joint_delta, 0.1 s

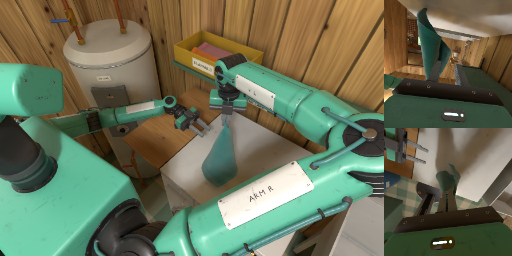R joints 127 38 -119 109 -64 79 37, 531 -174 348, -1 -1 -100, 42 -91 1, 3. L joints 46 25 -57 84 124 -54 -77, 590 -56 166, -13 -98 -17, 99 -13 0, 36. Torso joints 727. Base. Camera 52 -377 899, 54 39 -75, 56 -83 -3

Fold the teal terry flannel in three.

R501500500500501500501497 L505472490486486515507500 B500500500
